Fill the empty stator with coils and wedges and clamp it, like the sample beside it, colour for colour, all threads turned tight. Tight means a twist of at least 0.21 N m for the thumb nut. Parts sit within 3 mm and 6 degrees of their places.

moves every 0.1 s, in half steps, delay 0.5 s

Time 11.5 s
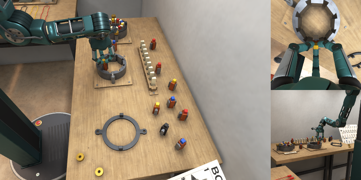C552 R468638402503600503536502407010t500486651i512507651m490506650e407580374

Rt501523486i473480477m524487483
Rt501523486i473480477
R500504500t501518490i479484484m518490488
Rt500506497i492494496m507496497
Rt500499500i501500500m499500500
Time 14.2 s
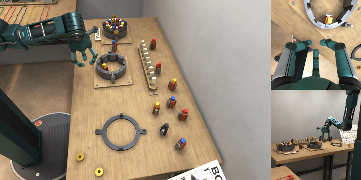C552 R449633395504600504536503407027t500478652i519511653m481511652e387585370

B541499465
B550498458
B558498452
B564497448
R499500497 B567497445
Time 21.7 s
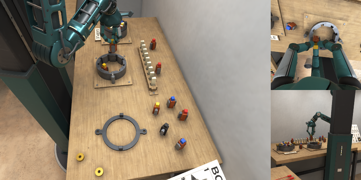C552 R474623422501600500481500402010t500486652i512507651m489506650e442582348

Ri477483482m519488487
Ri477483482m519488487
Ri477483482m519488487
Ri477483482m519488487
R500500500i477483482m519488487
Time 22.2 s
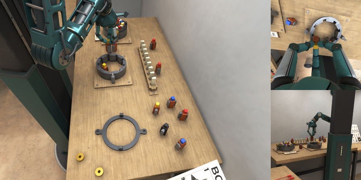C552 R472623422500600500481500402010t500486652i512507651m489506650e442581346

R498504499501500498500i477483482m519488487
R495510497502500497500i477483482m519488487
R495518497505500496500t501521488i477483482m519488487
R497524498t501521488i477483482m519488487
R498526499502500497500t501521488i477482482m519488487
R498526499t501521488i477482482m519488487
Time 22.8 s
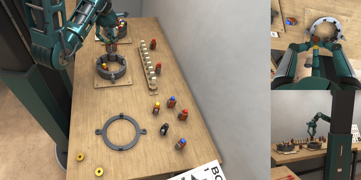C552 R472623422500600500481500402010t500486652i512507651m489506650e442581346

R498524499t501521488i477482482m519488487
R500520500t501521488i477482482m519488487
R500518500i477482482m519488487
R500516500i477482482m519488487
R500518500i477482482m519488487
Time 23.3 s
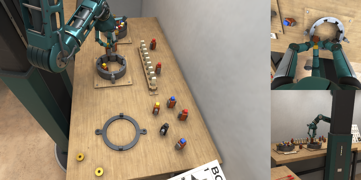C552 R471630422503600502481503402010t500486652i512507651m489506650e442580342

R500524500498500499500t501521487i477482482m518488487
R500532500t501521487i477482482m518488487
R502534501497500501500t501521487i477482482m518488487
R502532501t501521487i477481481m519488487
R500526500498500499500t501522487i476481481m520488487
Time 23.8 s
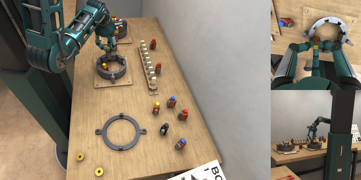C552 R471635422503600503481503402010t500486652i512507651m489506650e441580342

R500514500t501522486i476481480m520487486
Rt501522486i475481480m520487486
R501502498t501522486i476481480m520488486
Rt501522486i475480479m520487486
Rt501517490i480485485m516490490
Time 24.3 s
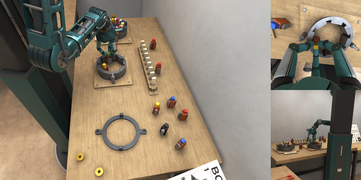C552 R471643422503600500481501402010t500486651i512507651m489506650e442580343

Rt500506497i493494496m506496497
Rt500499500i501500500m499500500
Rt500499500
Rt500499500i501501500m499501500
Rt500499500i501501500m499501500
Rt500499500
Ri501501500m499501500
R500498500
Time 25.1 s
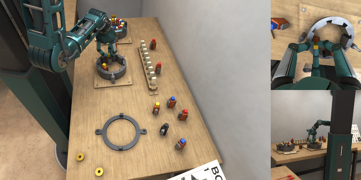C552 R472644422504600500481501402014t500484652i514508652m487507651e442580343

R500486500
R500474500
R505462499500502500500
R514458499500506500500t500498500i502501500m498501500
R535468496500512500500t500497500i503502500m497502501
R557482490500520500500t500496500m496502501
R582488477499530502500m497502501
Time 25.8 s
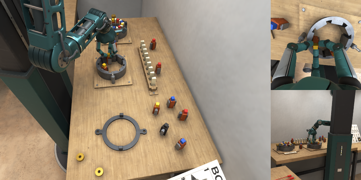C552 R472643422504600500481501402018t500482652i515509652m486508651e442580343

R601492465499540502500t500498501i502501501
R614494450500546500500m498501501
R618494436500546500500
R607496415500548500500
R589498395500548500500
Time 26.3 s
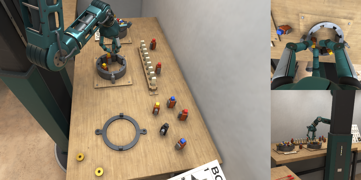C552 R481634420504600500470501405024t500479652i518510652m483510652e438581348

R566498379498546499500
R546500369498546499500
R525502366498546499500
R516504365499544502500
R523508372499538502500
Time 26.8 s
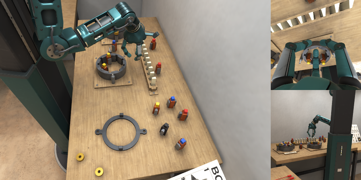C552 R509633403501600500434501425028t500478653i519511653m481511652e437583363

R538510383497530501500
R546508404497520501500
R549506427499514502500
R538504453500508500500
R522502471
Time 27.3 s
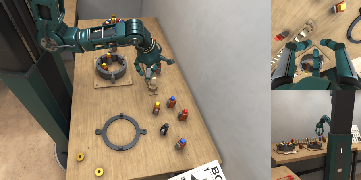C552 R518633369501600501410501457028t500478653i519511653m481511652e439584372

R509500489498502499500
R502500497
hold
hold
hold
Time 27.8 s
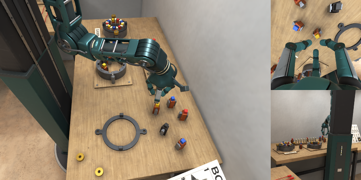C552 R529635348500600501404500471028t500478653i519511653m481511652e452585369

R500506500
R500514500500498500500
R498524499499494502500
R498532499499492502500
R498536499
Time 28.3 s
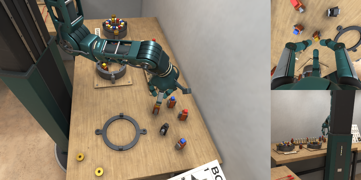C552 R530635347500600500404501472028t500478653i519511653m481511652e452585369

R500536500t500503500i497498500m502499500
R500528500t500505500i495497500m504497500
R500518500t500505500
R500510500t500505500i495497500m505497500
Rt500505500i496498500m505497500
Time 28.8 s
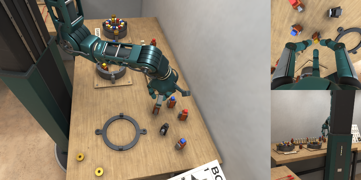C552 R529641347500600500405499468028t500478653i519511653m481511652e453585369

R500500500t500507497i491495495m509495496
Rt500513493i483490489m516491490
R498498499t500512493i485491490m515492490
R500484500t500510494i487493492m513493491
R500468500t500513493i484491490m516490489
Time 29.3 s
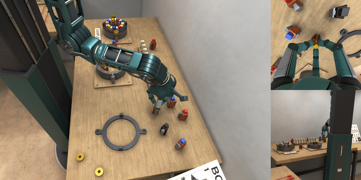C552 R529646347500600500405499468018t500483653i515508653m485509653e453585369

R500446500
R499430502500498500500t500514493i483490489m517490489
R497422505500496500500t500517491i480488487m521488486
R492426514500494500500t500519489i478487484m523486483
R479440532500484500500i477487483m524486482
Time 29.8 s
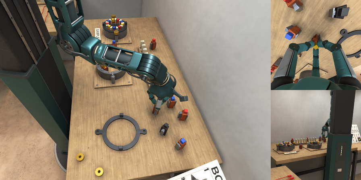C552 R529644347500600500405500468012t500485652i511507651m487507651e453585369

R464454553502472501500t500519489i478487484m524486483
R451472578502456501500
R445484600499442502500t500520488m524485482
R458492620499428502500
R472496632502416501500
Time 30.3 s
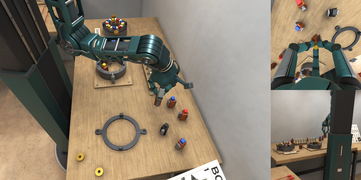C552 R528626349500600499407500464010t500486651i511506651m487507651e452585369

R461500631503412502500
R439502622503414502500m524485482
R416504608502416501500m525484482
R404506594502418501500m525484482
R408508571503428502500m524484482
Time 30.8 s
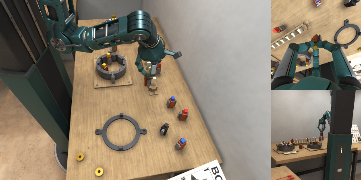C552 R516621374500600498436499424009t500486651i509505650m488507651e444585370

R422508551503442502500m524484482
R446506531503460502500m524484482
R467504515502474501500m524484482
R484500507502488501500m524484482
Ri480488486m524483482
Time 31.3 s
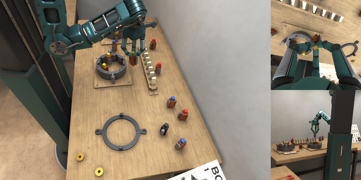C552 R497622402500600498507498400009t500486651i509505650m488507651e439584363

Rm524483482
Rm524483482
Rm524483482
Rt499520488m524483482
Rt499520488m524483482
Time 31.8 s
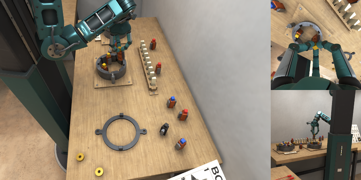C552 R487623408500600500533500406009t500486651i509505650m488507651e437583360

Rt499520488m523483482
R500500500t499520488m523483482
R500504500501500503500t499520488m523483482
R503510499500502507500t499520488m523482482
R504518500t499520488m523482482
R504524500500502504500t499520488m523482482
R500530500t499520488i481489487m523482482
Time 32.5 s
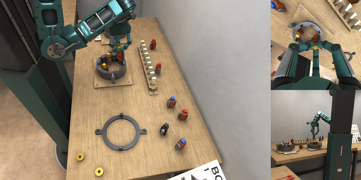C552 R487623408500600500533500406009t500486651i509505650m488507651e437583361

R500532500t499521488m523482482
R498528499t499521488m523482482
R500522500t499521488m523482482
R500516500t499521487m523482481
R500514500t499520488m523482482
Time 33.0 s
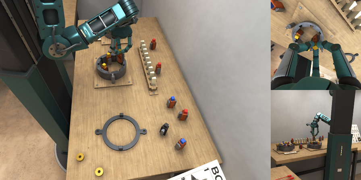C552 R487628408495600500532501405009t500486651i509505650m488507651e438584362

R500518500t499520488i482489488m523482482
R500526500501500503500t499521487m523481481
R500532500t499521487m523481481
R501534498501500503500t499521487m523481481
R500532500501500503500t499521488m523481481
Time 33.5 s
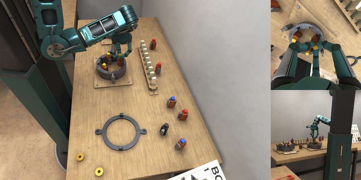C552 R487634408495600500532501405009t500486651i509505650m488507651e437583361

R500526500t499521488m523481481
R500514500t499521487m524481481
R498504499t499521487m523481481
Rt499521487m523481482
Rt499521487m523481481
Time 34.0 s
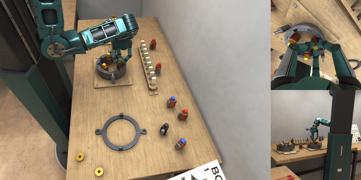C552 R487643408493600500532502405009t500486651i509505651m488507651e438584362

Rt499517491i486492492m518486487
Rt500506497i495497497m506495496
Rt500499500i501500500m499500500
Rt500499500i501501500
Rt500498500i502501500m499501500
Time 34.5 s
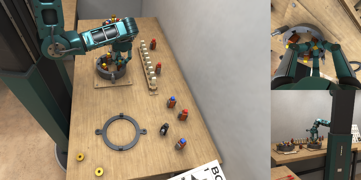C552 R487644408493600500532503405009t500486651i509505651m488507651e438583362

Rt500498500i502501500m499501500
Ri502501500
Rm499501500
R500498500
R500486500m501500500
R502472501
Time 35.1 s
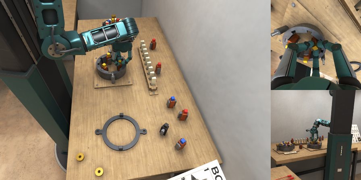C552 R487645408493600500532503405015t500483652i511507651m485508651e438584362

R509458501i502501500m501500500
R518454501t500497500i505503500m497502500
R540464503i505503501m496502501
R564478506499498497500t500496501
R596488504499494495500i503502502
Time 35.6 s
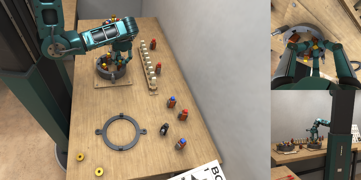C552 R487643408493600500532503405017t500482652i513507651m485509651e438584362

R618494501499488495500i502501501m499501501
R633498500500484496500
R632502502500480496500
R616506502500478496500
R592508502500480496500
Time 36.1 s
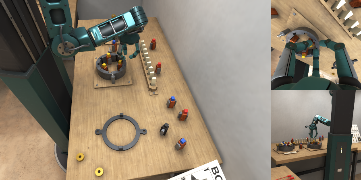C552 R500634409495600500534502406025t500478652i518510652m482510652e449585367

R562506502500486496500
R537502501500492496500
R516502500499496497500
hold
hold
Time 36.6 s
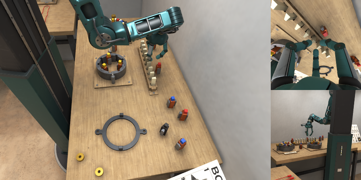C552 R532635409498600500549501413027t500478653i519511652m481511653e478581376

hold
hold
R500504500
R500512500500498500500
R499524497500494500500
R499532497500494500500
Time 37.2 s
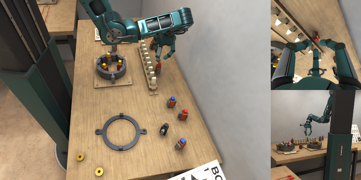C552 R537635410500600500553500415027t500478653i519511652m481511653e483579377

R501534498500496500500
R501534498t500503500i498499500m503498500
R501526498500498500500t500505500i496498500m505497500
R500518500t500505500
R500508500t500505500i496497500m505497500
Rt500504500i496497500
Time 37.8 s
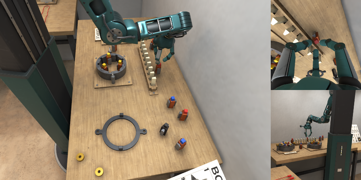C552 R537641409500600500556500417027t500478653i519511652m481511653e484579377

Rt500505498i494497497m506496497
Rt500514492i483490489m518489488
R500498500t500520488i477487483m525485481
R500486500t500513493i485491491m517490489
R500470500t500512494i487493493
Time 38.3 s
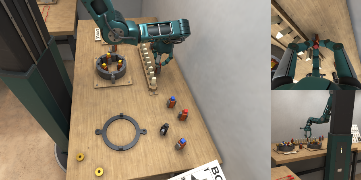C552 R537646409499600500557500418017t500484653i515509653m486508653e484578377

R500450500t500513493i486492492m518490489
R500434500
R495424501500504500500t500516491i483490489m520488486
R486426503500510500500t500518490i481489487m522487484
R468438507500522500500t500520489i479488485m525485482
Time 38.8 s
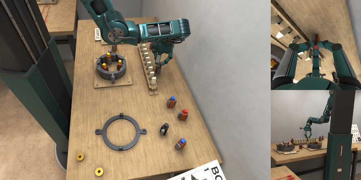C552 R537644409499600500557500418011t500485652i511507650m488507652e484579377

R446450512500532500500m525485482
R417468518500534500500
R395482523500530500500t500520488i480488486
R377492526500528500500
R370496529500526500500
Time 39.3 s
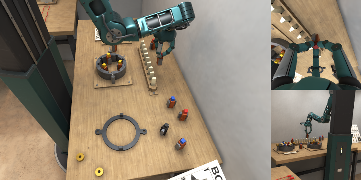C552 R535627409500600500552500415011t500486652i511506650m488507652e480580377

R372502535502520501500m525484481
R380506537502514501500
R397508527502510501500t500521488i479488485m526484480
R419508514
R444506504
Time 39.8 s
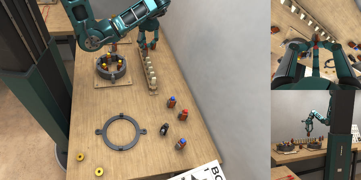C552 R510621415500600499526499404010t500486651i511506650m488507652e455585370

R465502500m526484480
R484500500i479488486m526484480
Rm526483480
Rm526483480
Ri480488486m525483480
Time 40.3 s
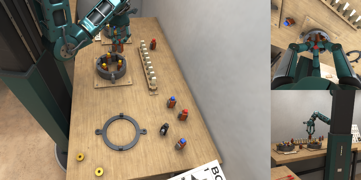C552 R483623422500600500517500401010t500486651i511506650m488507652e442584357

Rm525483480
Rt500520488m525483481
Rm525483481
Ri480489487m525483481
R500500500m525483481
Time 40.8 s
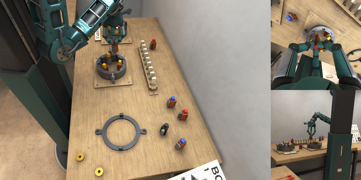C552 R479623422500600500517500401010t500486651i511506650m488507652e441583356

R500504500501502503500m525483481
R500510500501502505500m525483481
R501518498501502505500m525483481
R501524498501502505500m525483481
R498528499m525483481
R498530499m525483481
R500526500m525483480
R500522500m525483480
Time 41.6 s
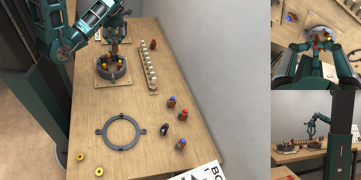C552 R479624422498600501516501401010t500486651i511506650m488507652e441583356

R500516500i481489487m525482480
R498516499m525482480
R500520500m525482480
R500526500499500502500t499521487m525482480
R500530500497500501500t499521487m525482480
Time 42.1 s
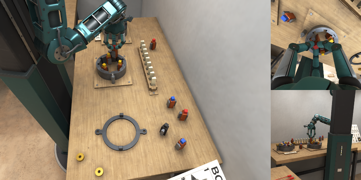C552 R479632422496600501515502401010t500486651i511506650m488507652e440583356

R500532500497500501500t499521487m525482480
R500532500m525482480
R498526499t499521487i480488487m525481479
R498514499t499521487m526481479
Rt499521487m526481479
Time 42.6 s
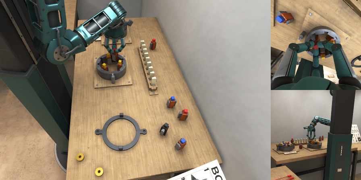C552 R479638422495600500515501401010t500486651i511506650m488507652e440583356

Rt499521487i480488486m526481478
R500502500t499522487m526481478
R500504500t499517491i484491491m520485485
Rt500506497i494497497m507494496
Rt500499500i501500500m499500500
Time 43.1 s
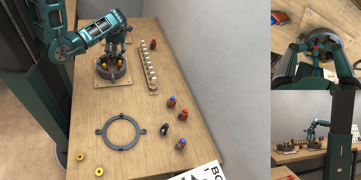C552 R479644422495600500515500401010t500486651i511506650m488507652e440583356

Rt500499500i501501500
Rt500498500i502501500m499501500
Rt500498500m499501500
Ri502501501
Ri503502501
R498500499t500500499
R500490500t500501500
R499476502
R500462507500498500500
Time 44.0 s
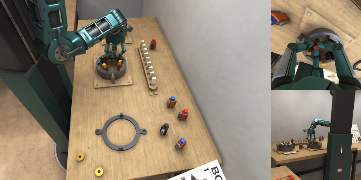C552 R479644421495600500515500401016t500482652i512507650m485509652e440583356

R499456513500492500500t500498500i502501501m497502500
R497464533498478499500t500496500i503502501m496502500
R494476557499464497500
R491488585502450497500t500497501i503502501
R489496603502440497500
R490502602502442497500
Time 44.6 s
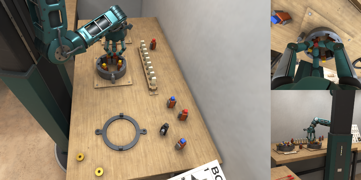C552 R479640422495600500515500401017t500483652i515508651m485509652e441583356

R491504588503452499500
R492504560503468499500m499500500
R494502536503482499500
R498502515503492499500
hold
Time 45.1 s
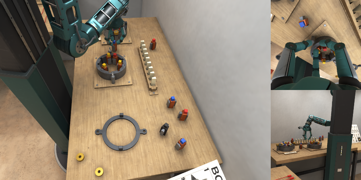C552 R477634442499600498554499416026t500478652i518511652m481511652e455585374

hold
hold
hold
R500506500
R501512498
